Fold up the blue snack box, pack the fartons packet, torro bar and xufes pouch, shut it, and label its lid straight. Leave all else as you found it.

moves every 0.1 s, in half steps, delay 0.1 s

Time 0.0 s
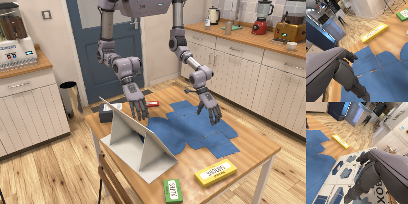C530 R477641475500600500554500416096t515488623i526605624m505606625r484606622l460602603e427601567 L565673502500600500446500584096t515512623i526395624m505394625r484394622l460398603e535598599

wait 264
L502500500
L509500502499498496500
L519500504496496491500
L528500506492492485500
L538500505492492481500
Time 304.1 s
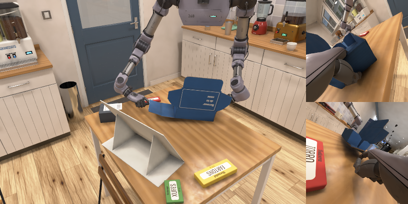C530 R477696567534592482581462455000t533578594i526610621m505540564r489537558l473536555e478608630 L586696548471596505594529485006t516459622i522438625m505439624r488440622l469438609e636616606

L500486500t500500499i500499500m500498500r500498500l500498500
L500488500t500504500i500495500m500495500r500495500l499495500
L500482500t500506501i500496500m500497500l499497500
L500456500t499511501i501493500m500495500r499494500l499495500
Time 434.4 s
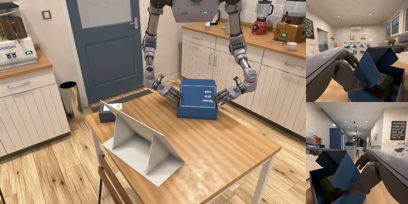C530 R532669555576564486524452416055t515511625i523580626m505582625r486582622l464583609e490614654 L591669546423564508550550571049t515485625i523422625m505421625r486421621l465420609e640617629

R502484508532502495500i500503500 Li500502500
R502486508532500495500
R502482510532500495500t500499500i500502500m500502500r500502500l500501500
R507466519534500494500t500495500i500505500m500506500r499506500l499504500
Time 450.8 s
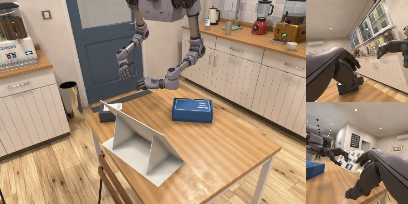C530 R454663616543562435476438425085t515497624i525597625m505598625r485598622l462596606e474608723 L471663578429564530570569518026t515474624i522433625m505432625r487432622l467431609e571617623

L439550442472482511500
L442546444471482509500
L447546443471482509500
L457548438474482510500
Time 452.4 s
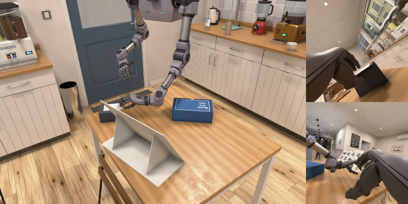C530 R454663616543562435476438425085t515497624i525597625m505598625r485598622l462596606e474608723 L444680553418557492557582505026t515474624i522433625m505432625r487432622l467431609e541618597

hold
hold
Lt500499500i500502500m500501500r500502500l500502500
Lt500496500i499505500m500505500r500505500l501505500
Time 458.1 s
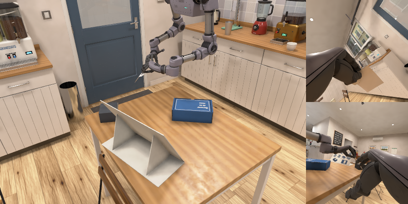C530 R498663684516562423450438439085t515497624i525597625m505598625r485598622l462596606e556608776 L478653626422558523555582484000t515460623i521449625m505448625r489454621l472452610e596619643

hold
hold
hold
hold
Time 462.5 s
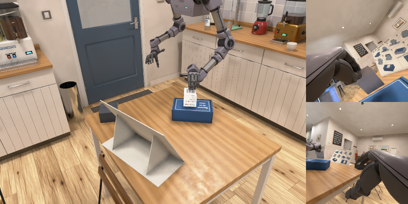C530 R498663684516562423450438440085t515497624i525597625m505598625r485598622l462596606e557608776 L550653552489557419510582556000t515460623i521449625m505449625r489454621l472452610e624611638

L500500500
hold
L500498498500502500500
L498500499500504500500
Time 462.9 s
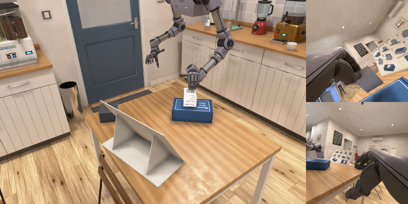C530 R498663684516562423450438440085t515497624i525597625m505598625r485598622l462596606e557608776 L550653552490557419510582556000t515460623i521449625m505449625r489454621l472452610e623612638

L498518500
L499536504
L501544512
L503542522
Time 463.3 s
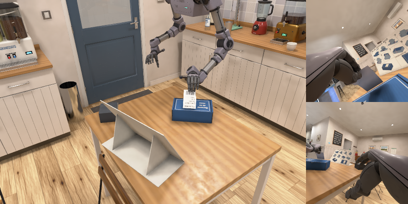C530 R498663684516562423450438440085t515497624i525597625m505598625r485598622l462596606e557608776 L550657552488557419511582556000t515460623i521449625m505449625r489454621l472452610e622612637

L506540527
L504540528
L504540524
L503542522502500500500
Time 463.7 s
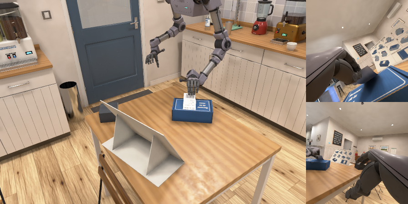C530 R498663684516562423450438440085t515497624i525597625m505598625r485598622l462596606e557608776 L551665557488557419511582556000t515460623i521449625m505449625r489454621l472452610e619614640

L504542518
L504540516
L502524508
hold
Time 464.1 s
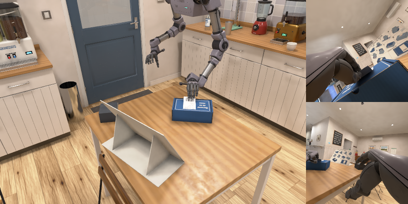C530 R498663684516562423450438440085t515497624i525597625m505598625r485598622l462596606e557608776 L552674561488557419511582556000t515460623i521449625m505449625r489453622l472452610e615615642

Li500505498r500503498
hold
L500502498502500500500t501494498i500504499m500503499r500502499
L501500494514500499500t500498500i500501500m500501500r500501500
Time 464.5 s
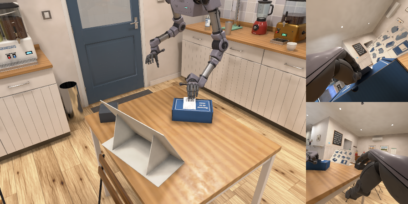C530 R498663684516562423450438440085t515497624i525597625m505598625r485598622l462596606e557608776 L552674561488558419511582557000t515460623i521449625m505449625r489453622l472452610e615615642

L500496490526500496500t500501500i500499500m500499500r500499500
L499494488532500495500l500499500
L497496488532500495500t500500499i500498500m500498500r500499500l500498500
L498496490532500495500t500501500i500498500m500498500r500499500
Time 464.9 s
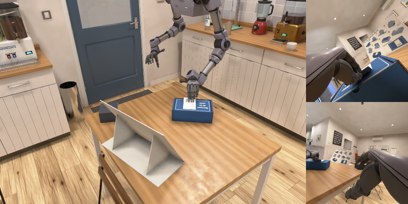C530 R498663684516562423450438440085t515497624i525597625m505598625r485598622l462596606e557608776 L552674560490571431513570570000t516462624i521448625m505448625r489451622l472452609e619614643

L497494488532500495500t500503500i500496500m500496500r500497500l499496500
L497494488532500495500t500509500i501491500m500490500r499493500l498492500
L497496486532500495500t499505500i500495500m500495500r500495500l499496500
L497498486534498494500t500508500i501494500m500494500r499492500l499493500
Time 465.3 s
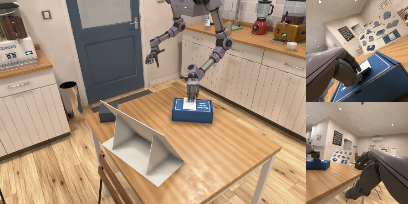C530 R498663684516562423450438440085t515497624i525597625m505598625r485598622l462596606e557608776 L551674558493586449516552584010t515467623i521442625m505442625r489446622l470446609e622613642

L497500486533498492500t500509501i501494500m500494500r499493499l498493500
L497502486533500492500t500514500i501490500m500491500r499487500l497488500
L499504486534500494500t500516500i501489500m500489500r499491499l497485500
L499504486534500494500t500514499i501491500m500491500r499490500
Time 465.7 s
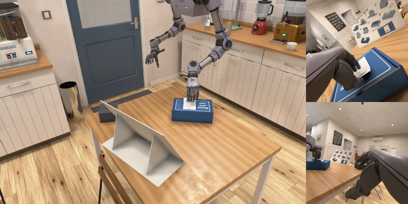C530 R498663684516562423450438440085t515497624i525597625m505598625r485598622l462596606e557608776 L551674556497596471517529594030t515479624i522434625m505434625r488435622l468436610e621613639

L497504488531500493500t500507500i500497500m500497500r500496500l499495500
L498504490531500493500t500507500i500497500m500497500r499494500l499496500
L498506492532500495500t500504500i500495500m500495500r499493500l499494500
L498508490530500495500t500498501
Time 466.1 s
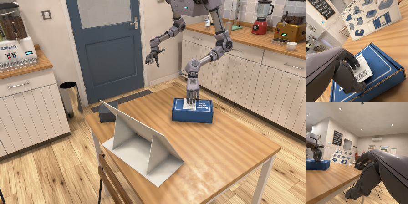C530 R498663684516562423450438440085t515497624i525597625m505598625r485598622l462596606e557608776 L550675555501600493518507598048t515490624i523427625m505427625r487428621l466427610e619613632

L498506492525500494500i500495501m500495501r499494500l499495500
L500504500516500496500t500500501i501493500m500494500r499493500l499494500
L501506506t500505500i501487500m500490500r499491500l499493500
L502508510t500509500i502481500m500485500r499490500l498491500
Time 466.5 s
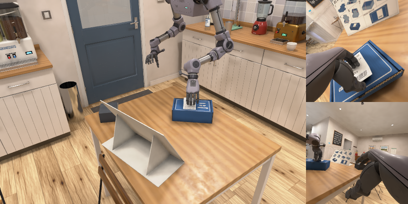C530 R498663684516562423450438440085t515497624i525597625m505598625r485598622l462596606e557608776 L550676554503600507519492598052t515489625i523424625m505421625r486419621l465419610e618612624

L502506510t500511500i502478500m500482500r499489500l498491499
L502508508t500511500i502475498m500480499r499489500l498492498
L504510507500498498500t500507500i502477497m500484499l499494498
L504510507t500503500i502482497m500489499
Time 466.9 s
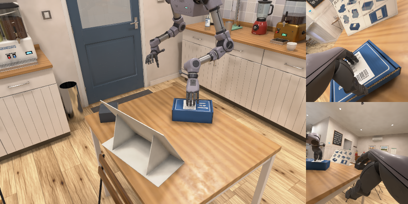C530 R498663684516562423450438440085t515497624i525597625m505598625r485598622l462596606e557608776 L550675555503600507519493598084t515502625i525402625m505403624r485406622l463408608e618612625

L504508509500500500500i500499500
L506506507500500500500i499510503
L504506507i499513503m500494501
L504506507m500497501
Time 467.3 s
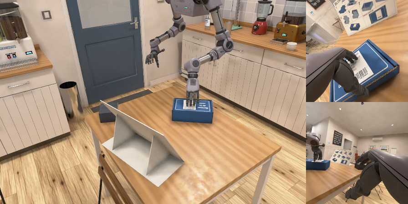C530 R498663684516562423450438440085t515497624i525597625m505598625r485598622l462596606e557608776 L551676557503600505519494598090t515503625i526398625m505397624r485404622l462405607e619612627

L504506509m500499502
L504508509500500500500i500503500m500501502
L504508509m500504502
Lm500506502
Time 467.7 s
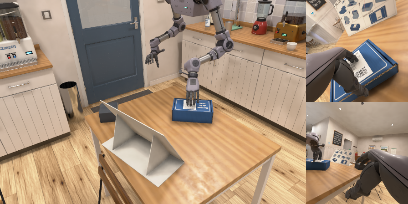C530 R498663684516562423450438440085t515497624i525597625m505598625r485598622l462596606e557608776 L551676558503600504519496598089t515503625i525404626m505394625r485403622l462405607e619612629

Li500499500m500509501
Lm500511501
Lm500512501
L502506500m500511501
L498506484m500511501
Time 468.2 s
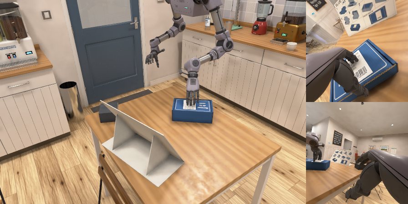C530 R498663684516562423450438440085t515497624i525597625m505598625r485598622l462596606e557608776 L551676558503600503519496598087t515503625i525404626m505398625r485403622l462405607e619612629

L496506464
L493504454m500506501
L495504454m500499501
L497506472m500497500
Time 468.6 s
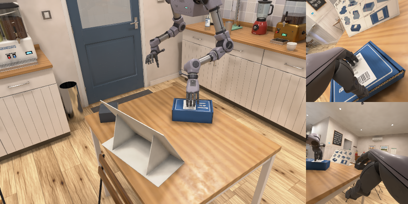C530 R498663684516562423450438440085t515497624i525597625m505598625r485598622l462596606e557608776 L550676552503600504519495598080t515503625i525405626m505411626r485403622l462405607e617612624

Lm500494500
Lm500492500
L502506501i500498499m500492500
L499506504i500498499m500492500
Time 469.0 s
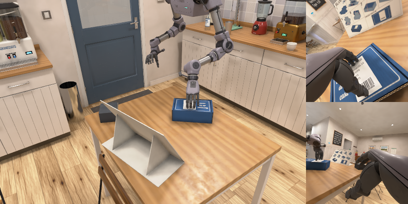C530 R498663684516562423450438440085t515497624i525597625m505598625r485598622l462596606e557608776 L549675548503600504519495598081t515503625i525405626m505409625r485403622l462405607e616612621

L486506518m500492500
L477506534m500492500
L483508549i500501501
L500508560
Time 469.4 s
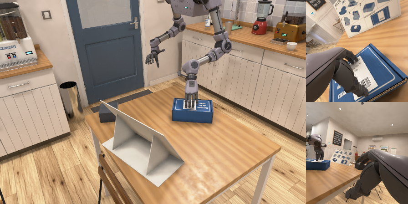C530 R498663684516562423450438440085t515497624i525597625m505598625r485598622l462596606e557608776 L547675551503600504519495598086t515503625i525403625m505400625r485403622l462405607e614613624

L513508565m500502501
L516508566m500505501
L513508565m500506501
L518508559m500507501
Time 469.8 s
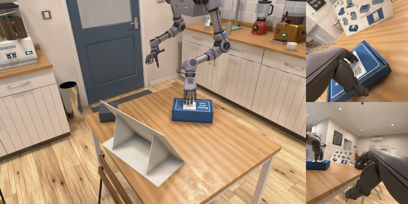C530 R498663684516562423450438440085t515497624i525597625m505598625r485598622l462596606e557608776 L548676563503600504519496598088t515503625i525404626m505397625r485403622l462405607e616614634

L532508542m500507501
L547506516m500507501
L546506487m500507501
L531506466m500505501
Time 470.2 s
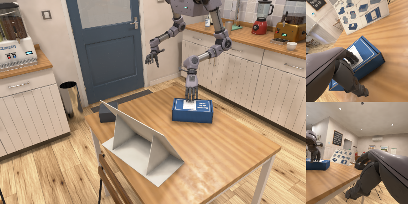C530 R498663684516562423450438440085t515497624i525597625m505598625r485598622l462596606e557608776 L553676571503600504519496598085t515503625i525404626m505403625r485403622l462405607e622613641

L511504450502498500500
L499504443m500498501
L494504440i500498499m500496500
L492504438m500494500
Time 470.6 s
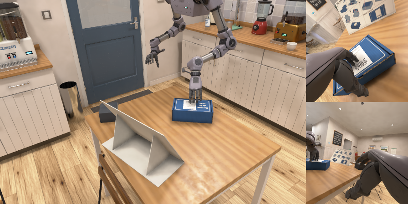C530 R498663684516562423450438440085t515497624i525597625m505598625r485598622l462596606e557608776 L556676562503600504519496598080t515503625i525406626m505410626r485403622l462405607e625610631

L492504438m500493500
L493504442m500492501
L496504466i500498500m500491501
hold
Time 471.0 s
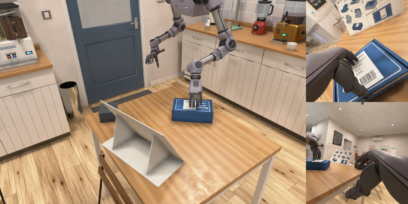C530 R498663684516562423450438440085t515497624i525597625m505598625r485598622l462596606e557608776 L554676550503600504519495598082t515503625i525404625m505409625r485403622l462405607e621610621

Li500501500m500491500
Lm500491500
Rt500499500 L502500501t500502500i500499500m500488499r500498500l500498499
Rt500496500i500504500m500504500r500503500l499502499 L505470511t500505500i501494500m500485499r500495500l499496498
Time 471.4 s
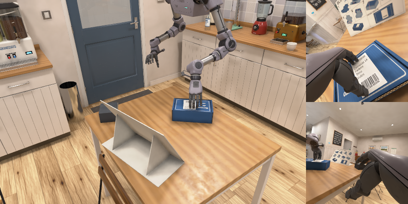C530 R498663684516562423450438440085t515497624i525597625m505598625r485598622l462596606e557608776 L554675548503600504519495598084t515503625i525404625m505405625r485403622l462405607e620610620

Rt500493500i501507500m500507500r499507500l499505498 L510442526t500508499i501492500m500486499r499493500l499493497
Rt500492499i501507499m500508500r499508500l499506497 L515432546t500507498i501494499m500496500r499494500
Ri500505499 L521440561i500497500m500502501r500495500l499495497
L523448571i500498500m500505501
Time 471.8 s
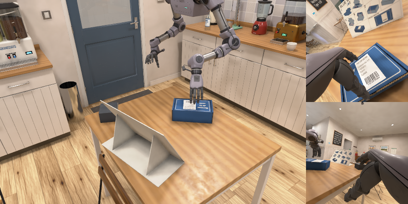C530 R498663684516562423450438440096t515490624i526604625m505604625r484604622l461600605e557608776 L555666553503600504518495598096t515510624i526396625m505389625r484397622l461400604e627606620

Ri500501500 L524452575r500498500
L526458576
L529466578
L531470579
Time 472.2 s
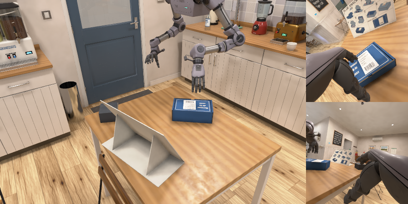C530 R498663684516562423450438440096t515488623i526606624m505606625r484606622l460602603e557608776 L560656568503600504518495598096t515512623i526396625m505393626r484394622l460398603e637602628

L530472575
L519484545
hold
hold
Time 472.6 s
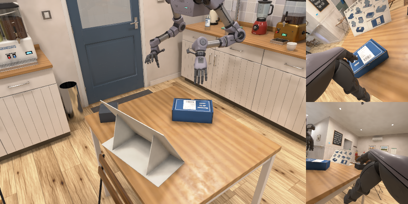C530 R498663685516562423450438439096t515488623i526606624m505606625r484606622l460602603e557608776 L566650582503600504518495598096t515512623i526396625m505393626r484394622l460398603e642600642

hold
L500500502
hold
L500500500
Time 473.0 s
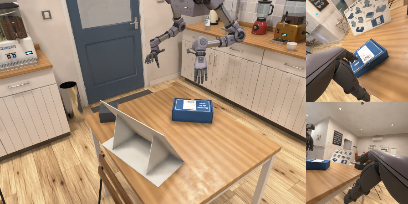C530 R498663684516562423450438440096t515488623i526606624m505606625r484606622l460602603e557608776 L566650582503600505518495598096t515512623i526396625m505393626r484393622l460398603e642600642

hold
hold
hold
hold
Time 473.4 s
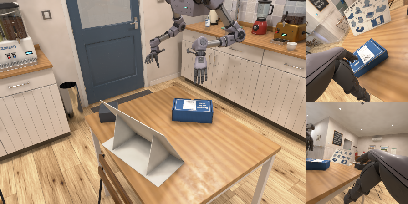C530 R498663684516562423450438440096t515488623i526606624m505606625r484606622l460602603e557608776 L566650582503600505518495598096t515512623i526396625m505393626r484393622l460398603e642600642

hold
hold
hold
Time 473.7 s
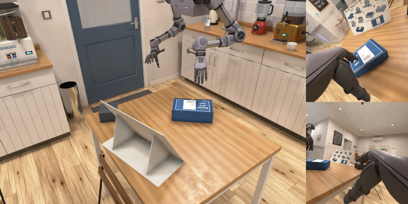C530 R498663684516562423450438440096t515488623i526606624m505606625r484606622l460602603e557608776 L566650582503600505518495598096t515512623i526396625m505393626r484393622l460398603e642600642

hold
hold
hold
hold
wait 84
done
